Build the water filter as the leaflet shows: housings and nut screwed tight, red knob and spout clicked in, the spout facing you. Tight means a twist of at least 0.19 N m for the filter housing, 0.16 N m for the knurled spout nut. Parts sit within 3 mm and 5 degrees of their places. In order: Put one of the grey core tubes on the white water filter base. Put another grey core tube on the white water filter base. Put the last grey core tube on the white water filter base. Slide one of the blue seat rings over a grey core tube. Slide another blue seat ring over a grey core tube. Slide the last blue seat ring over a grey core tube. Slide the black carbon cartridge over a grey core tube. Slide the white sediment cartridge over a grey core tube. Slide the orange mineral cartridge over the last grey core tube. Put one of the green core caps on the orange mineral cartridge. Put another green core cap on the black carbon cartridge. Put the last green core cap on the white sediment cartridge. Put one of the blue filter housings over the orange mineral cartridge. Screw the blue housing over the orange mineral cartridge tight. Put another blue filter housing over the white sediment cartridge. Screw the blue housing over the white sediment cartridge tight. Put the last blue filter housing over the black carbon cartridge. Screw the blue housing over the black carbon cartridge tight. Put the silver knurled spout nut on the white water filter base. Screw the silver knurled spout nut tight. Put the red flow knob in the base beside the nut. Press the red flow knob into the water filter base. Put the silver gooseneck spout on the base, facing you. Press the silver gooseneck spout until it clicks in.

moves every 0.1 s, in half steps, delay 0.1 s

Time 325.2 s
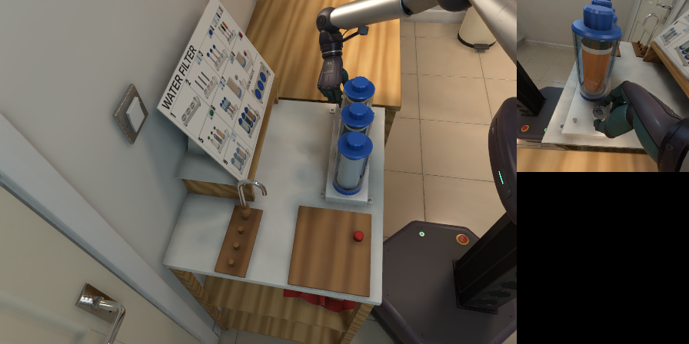C555 R549700450540588476449500414014t514526624i515567625m506544568r490540560l479540554e600613444

R510498505500634500500t503517495i503484495m500500497r500501497l500501498
R512498504499640503500m500500497
R513498502499642503500m500501498r500501498
R514498497501642502500m500501498l500501499
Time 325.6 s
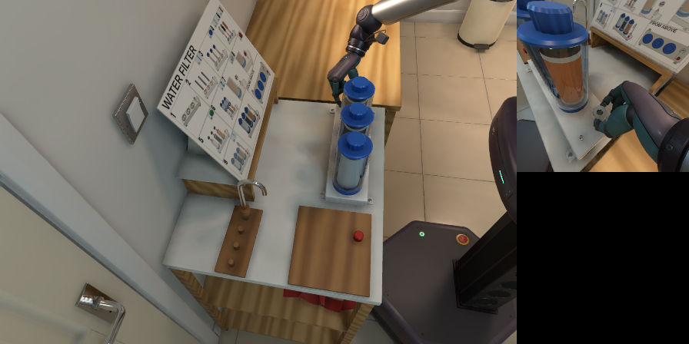C555 R549700451512588455404500474014t515526624i516566625m506544564r490541557l479540552e625604449

R513498494500640500500
R512498492500636500500i501485496m500501499r499501499
R509498491500628500500
R509498491500614500500
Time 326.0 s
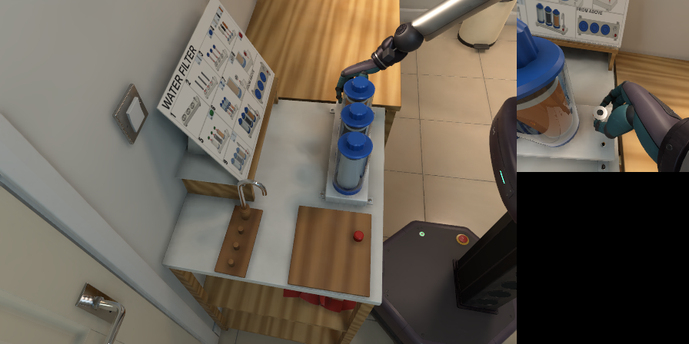C555 R550700450475588460415500552015t514526624i515566625m506545563r490542556l478541551e647595446

R508498491500594500500t503512497i502490497
R504498492500566500500t501502499i501497499
R502498493502540499500t500498500i500501500
R501498496502516499500t500496500i500503500
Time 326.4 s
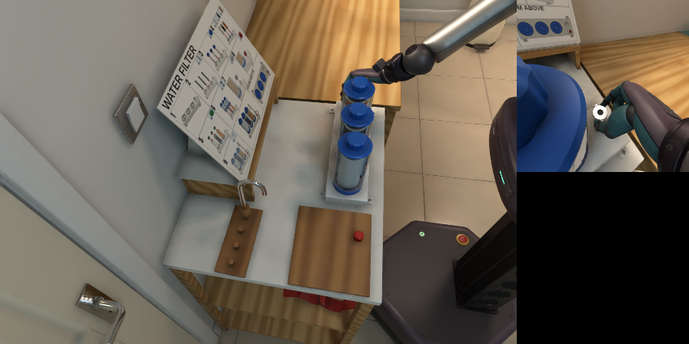C555 R550700450458588477453500588016t514525624i515568625m506545562r490543556l478541551e654599446

R499498498500496500500t501494500i500505500m500499501r500499501l500500501
R500498500500474500500i500505500m500499505r501498504l500499504
R497498503500450500500i500504500m500499506r500499503l500499503
R495500504500420500500t501499501m500500506r500499507l501498505
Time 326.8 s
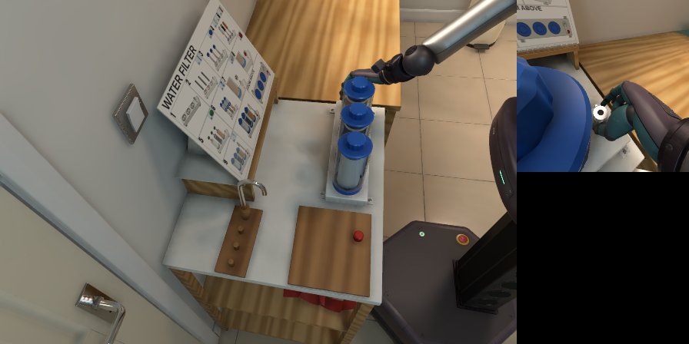C555 R550700450459588476449500586024t514520624i515573625m506544565r490541559l478541553e654599446

R494500506503396501500m500500506l500500503
R494498506500380500500m500500505l500500503
R493498504500374500500m500499504r500500502l500500502e421512516
R492498503500372500500r500500502
